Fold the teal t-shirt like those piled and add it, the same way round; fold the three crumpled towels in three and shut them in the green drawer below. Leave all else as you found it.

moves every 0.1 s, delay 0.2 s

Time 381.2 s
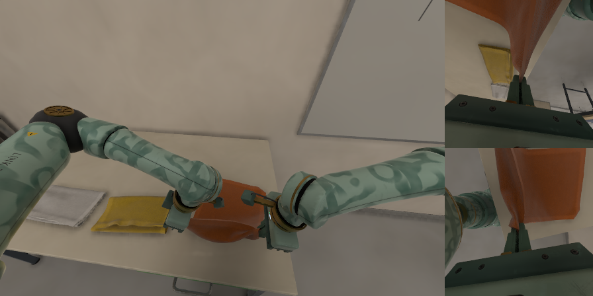C539 R526609293482598513513490599003e606538286 L462610301452588506487500401003e420540315 E507540

R501505494500502500500 L501505498
R501506494500502501500 L501507497499502500500
R500507493500502501500 L501508497499503500500
R501508492500503500500 L501509498500503500500
R501510492499504500500 L501510498500503500500
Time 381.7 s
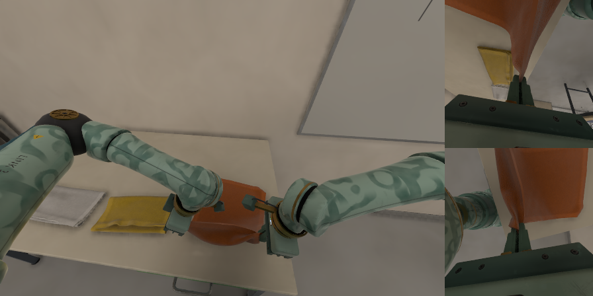C539 R527612291482597513516490598003e607540285 L462613300452588507484499401003e421543315 E507540

R501512492499504501500 L501511497500504499500
R502512491500504501500 L501513498500504499500e501516498
R502513491500504501500 L501514499500504500500e501517498
R502514493500504500500 L502514499500504500500e502516498
R502515495500503500500 L502515499499504500500
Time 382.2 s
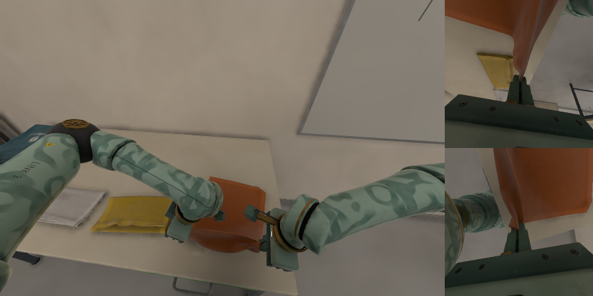C539 R527618287482597514522490597003e607545285 L463619299453588510478500402003e422549314 E507540

R501516495501502501500 L501515499498503500500
R501517495502501501500 L501516500497501501500
R501517496503501501500 L502516500496500501500
R501517497 L502516501496500501500
R501515498502500501500 L502514502496500501500
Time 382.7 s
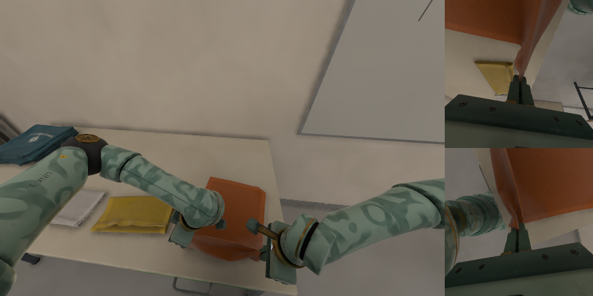C539 R528627284481597516527489596003e607554283 L463627299453588510473497404003e423557313 E507540

R502512500504500501500 L502511503495500501500
R502509502506500501500 L503508504495501501500
R503506506507499502500 L503506508495501501500
R504504510508499502500 L504504512494500501500
R504503513509499502500 L504504515494500501500e504507499
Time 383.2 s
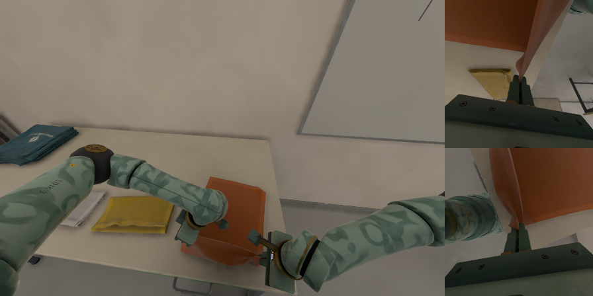C539 R529634283480596522527484595003e609561280 L464634300451587503474489404003e424563312 E507540

R505503515509500502500 L505503517494500501500e506507499
R505503516509500502500 L505503519494500502500
R505503517509499501500e505502494 L505503519494500502500
R504504516508499501500e504502495 L505504517495500501500
R504504515508499502500e505503493 L504505516495500501500
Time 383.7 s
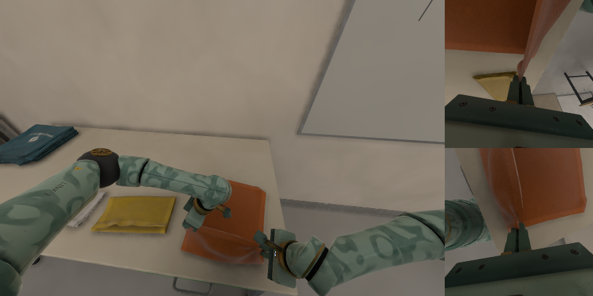C539 R531636291476590537526469592003e613564275 L467637309448585492474476406003e427566312 E507540

R504505512507499502500 L504506514496500501500
R505506511505499501500 L504506513497501501500
R504507511504499501500 L504506514497501500500
R503507512504499501500 L504507514497500500500
R503507512504499501500 L503508513497500501500
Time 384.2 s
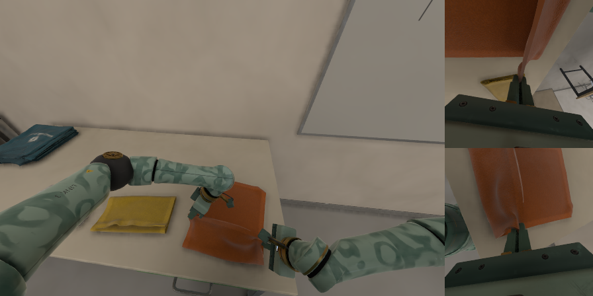C539 R534639298473584547525459588003e615565272 L470640318446583485475467409003e433568312 E507540

R504507511505499500500 L503508513497500501500
R504508511505499500500 L504508512497500501500
R504508511504499501500 L504509512
R504508511504499501500 L503509512498500500500
R503508510504499501500 L503509512497500500500
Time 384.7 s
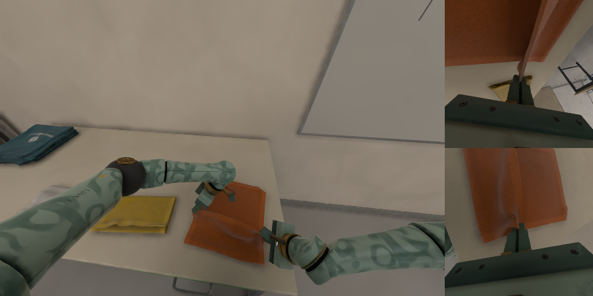C539 R535643304471580552523453585003e616567270 L471644325445581480475462411003e440572310 E507540

R502508509504499501500 L503508511497501501500
R503507508504499501500 L503508509498501501500
R503506507503500501500e498503500 L502507507
R502506506503500500500 L501506506499500500500
R501505505503499500500 L501506505498500500500
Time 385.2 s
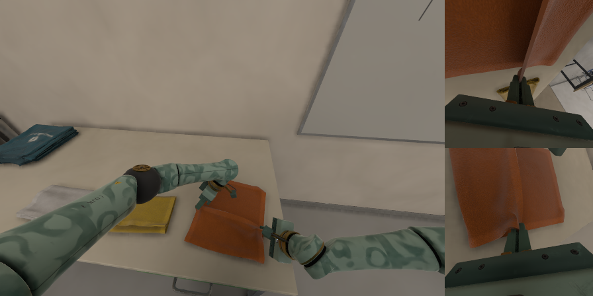C539 R537648310468576557523447582003e616570268 L473649331444579476476456413003e450576307 E507540

R501504504 L501505504
R501503504502500500500 L501503503499500501500
R500502503 L501502502
R500501501501500500500
hold
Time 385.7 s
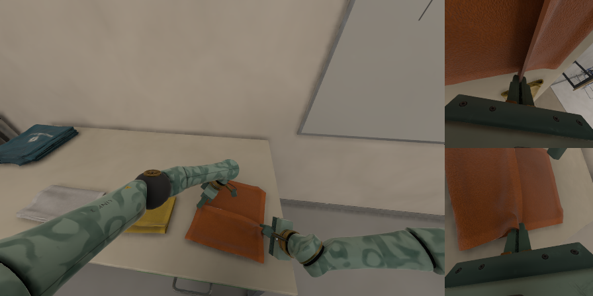C539 R538651313467573560522445580003e615571268 L474652334443578474476454414003e456578305 E507540

hold
hold
R503500502499501500527 L500500503500500499527
R505500505497501499500 L499500506501499497500
R508500508494502498500 L499499509502498495500
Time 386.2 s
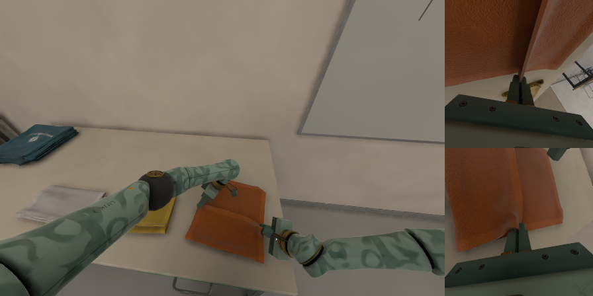C539 R538651314467573560522444580003e615571268 L474652335443578474476454415005e457578305 E507540

R511499511492502497500 L499498511503497494500
R514499513490502496500 L498497514504497493500
R516498513490503496500 L497496515505498492500
R515496513489503495500 L498494514506498491500
R514494513489503495500e493478514 L498493513506497491500
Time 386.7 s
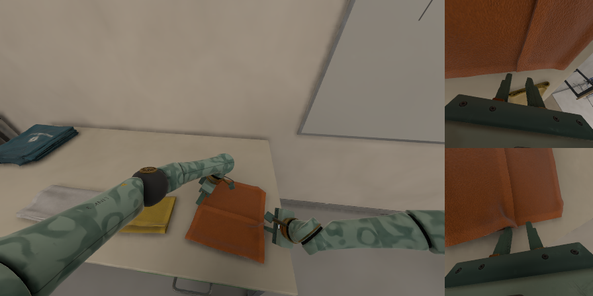C539 R544651319473582551523454586030e614564273 L474652341453585476475461411030e454576307 E507540

R510493514490503496500e493483511 L500492513505497491500
R507493514490502496500e490486512 L503491513505498491500
R504492514490502495500e488487514 L504490512505499492500
R502491514490502495500e487490513 L503491511505499492500
R500490513489502495500e487492512 L504491510505499492500
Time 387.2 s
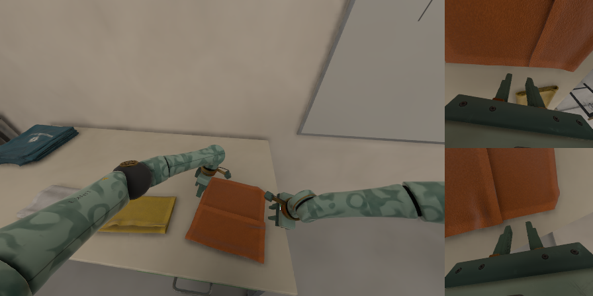C539 R550649326481591537525468592030e611554280 L474649348467593482474473407030e443574309 E507540

R499489513490502496500e487494511 L506489510505498492500
R499489512491501496500e486494511 L507490509504498492500
R497489511492501497500 L506491508504499493500
R497492508493501497500 L505493505503500495500
R497494506495501498500 L504495503502500496500
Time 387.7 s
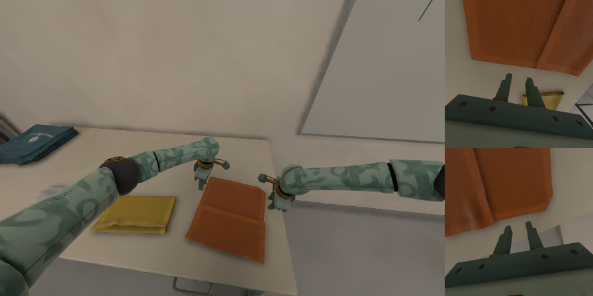C539 R550642334491598518526485595030e604549287 L477643354483598491474486405030e436571310 E507540

L503497501
hold
L500499499
hold
hold
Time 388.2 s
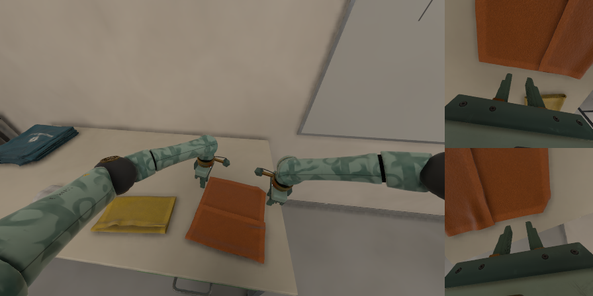C539 R549641336493599512526490596030e599548290 L479641355488599493473490404030e434571311 E507540

hold
R497499505499500499514 L502499504501499499514
R494498511498500499500 L504499509501499498500
R490498517497500498500 L506498514502500497500
R488498522497500497500 L507497517502500496500
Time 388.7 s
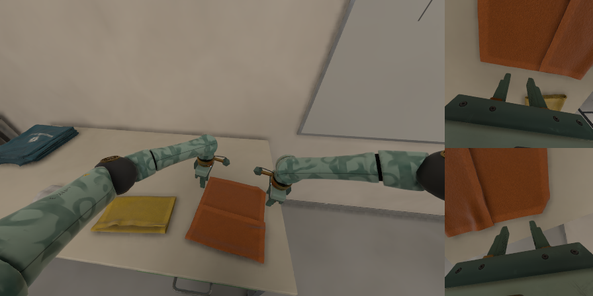C539 R548640338493599511526491596044e598548291 L479641356489599494474491404044e434571311 E507540

R487498523497500497500 L508497518502500496500
R488498523496501498500 L508497518503500496500
R488497523496501498500 L508497518503500496500
R488497522497500498500 L508497518503500496500
R489498519498500498500 L507497516503500497500
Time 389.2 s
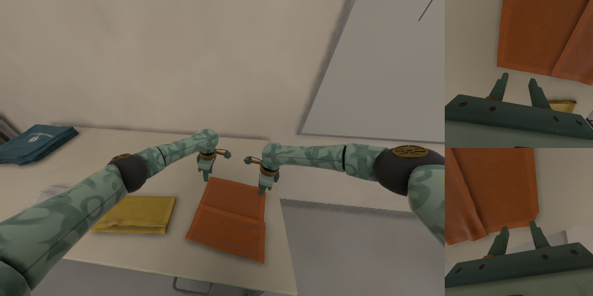C539 R542639350498600504527497596044e585551296 L483640366496600497473496404044e441569311 E507540

R493498514498500498500 L505498512502500498500
R497498507
R499499502 L501499501
hold
hold
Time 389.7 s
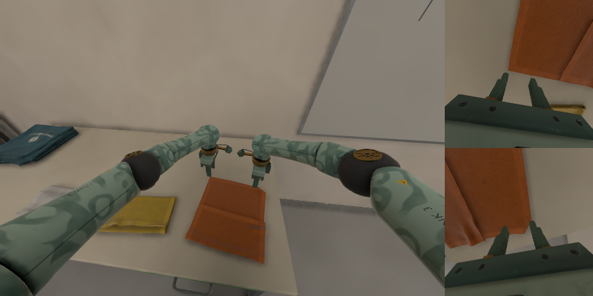C539 R538638357500600500527500596044e571556299 L486639372500600500473500404044e450567311 E507540

R500501499 L500500500
R500505499e505514499 L500506499e498511499
R500513499e509532497 L500514499e497526499
R501521500e509543497 L500522499e498534499
R500525501e506544497 L500525500e500534499
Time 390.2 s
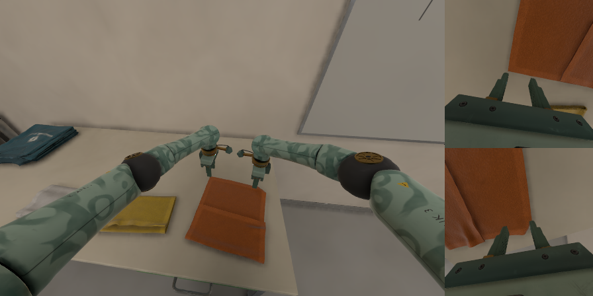C539 R538639357500600500527500596044e571556299 L486640371500600500473500404044e450567311 E507540

R500524501e504540497 L500524500e500533499
R500520500e505536498 L500521500500500500500e498532500
R500515500e507533499 L500515500e495532500
Re507527499 L500507500e495527500
Le499513499
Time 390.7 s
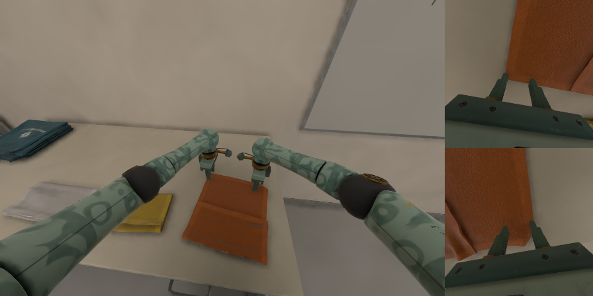C539 R538640354500600500527500596044e574567294 L485641368500600500473500404044e449574307 E507540

hold
hold
hold
hold
R500503499 L500502499
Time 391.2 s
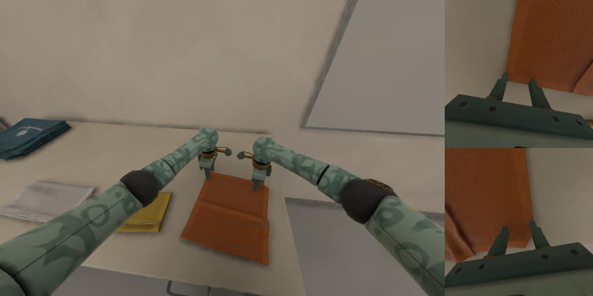C539 R538638353500600500527500596044e576571293 L485639367500600500473500404044e448578306 E507540

R500504499 L500504499
R500505499 L500505499
R500505499 L501505500
hold
L500500499501500500500
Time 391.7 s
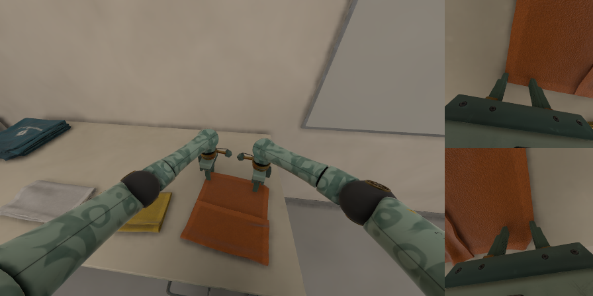C539 R538640353500600500527500596044e575572292 L485640367500600500473500404044e448578306 E507540

hold
hold
R500500500 L500500500
R500501500 L500501500
R500502500 L500502500
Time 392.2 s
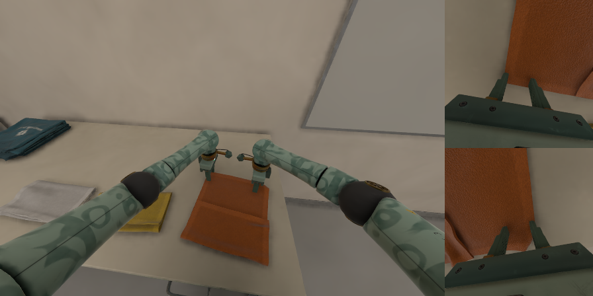C539 R538640352500600500527500596044e575572292 L485641367500600500473500404044e448579305 E507540

R500503499 L500503499
R500503499 L500503499
R500503500 L500504499
R500503500 L500504500
R500503499 L500503500
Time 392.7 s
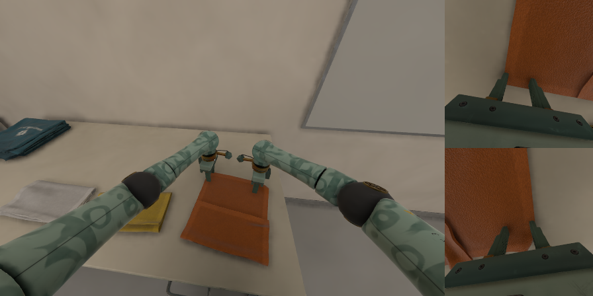C539 R538642353500600500527500596044e574573292 L485643367500600500473500404044e449579305 E507540

R500503499 L500503500
hold
R500503499 L500503499
hold
hold
R500503499500500501492 L500503499500500500492
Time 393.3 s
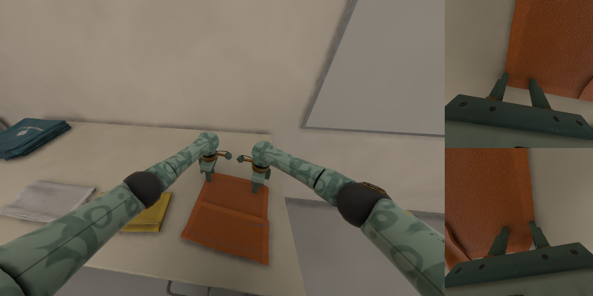C539 R538643353501600500527500596044e574573292 L486644367500600500473500404044e450578305 E507540

R500503498 L499503498
R499503496500500500492 L499503497500500500492
R499504495 L498503496500500500492
R499504495499500500492 L498504495499500500492
R499503496 L498504496499500500492
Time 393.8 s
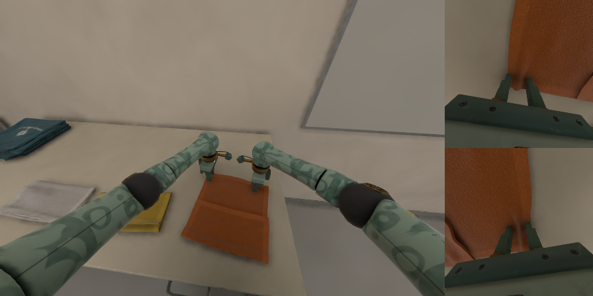C539 R538643352500600501527499596028e575573292 L485644367500600501473501404031e449579305 E507540

R500503498500500500492 L499503498500500500492
R500504498 L499503499500500500492
R500504498499500500495 L499503499500499500493
hold
R500503499499500500497 L500504499499500500497
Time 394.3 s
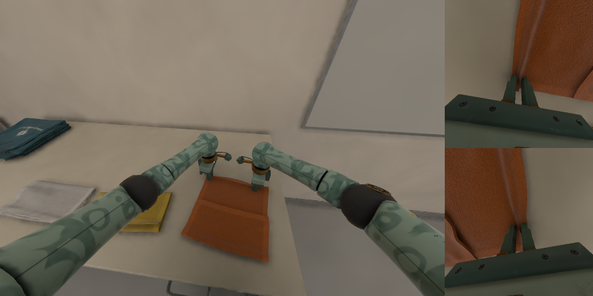C539 R537643351500600501527499596007e576574291 L485644366500600501473501404007e447581305 E507540

hold
hold
R500501498 L499501498
R500497497500500500497 L499497497500500500497
R499493496 L499493496
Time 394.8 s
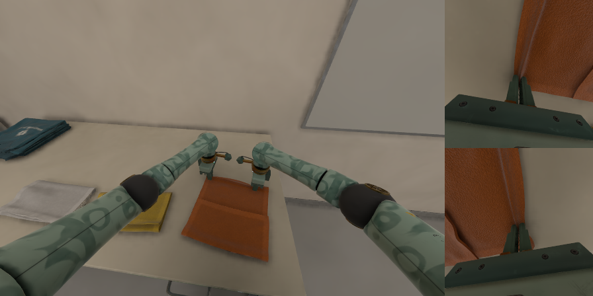C539 R537643351500600500527500596004e575573292 L485644366500600500473500404005e447580305 E507540

R499489494 L498489495
R498486493 L498485494
R498484493 L498483493
R498482491 L497482490
R497482488 L497482488
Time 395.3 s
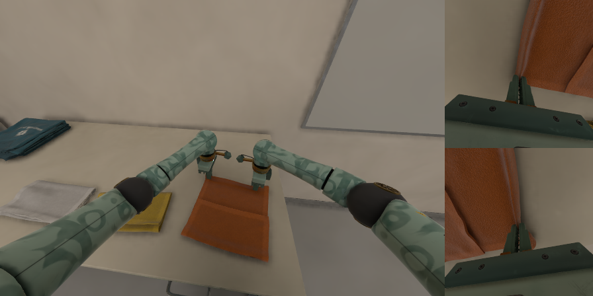C539 R537637348500600500527500596004e579572291 L484638363500600501473501404004e443582304 E507540

R496482486500501500500 L496482486501500500500
R496482485501501500500 L496482485
R496482483502500499500 L495483483502500499500
R495483481503500499500 L495483481502500499500
R494484480502500499500 L495483480502500499500
